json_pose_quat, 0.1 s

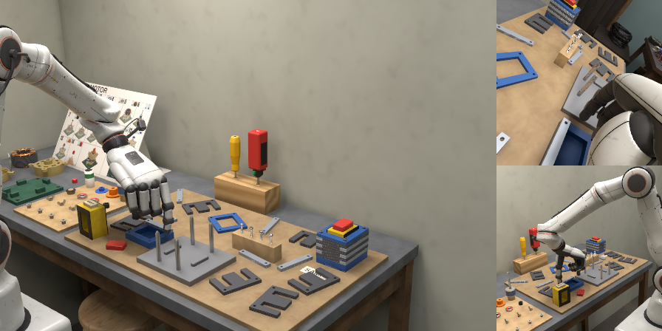R 534 34 863, 3 -1 -100, -7 -100 1, 68, tips 21 5 177, 21 127 178, 9 62 105, -14 57 94, -30 56 85. Base. Camera -415 -1049 1496, 73 59 -33, 62 -78 -2
{"arm": {"position": [0.534, 0.034, 0.863], "rotation": [0.006, 0.999, -0.036, 0.017], "gripper": 0.068, "thumb": [0.021, 0.005, 0.177], "index": [0.021, 0.127, 0.178], "middle": [0.009, 0.062, 0.105], "ring": [-0.014, 0.057, 0.094], "little": [-0.030, 0.056, 0.085]}, "base": [0.000, 0.000, 0.000]}

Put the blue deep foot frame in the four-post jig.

{"arm": {"position": [0.533, 0.034, 0.860], "rotation": [0.005, 0.999, -0.036, 0.001], "little": [-0.030, 0.055, 0.084]}}
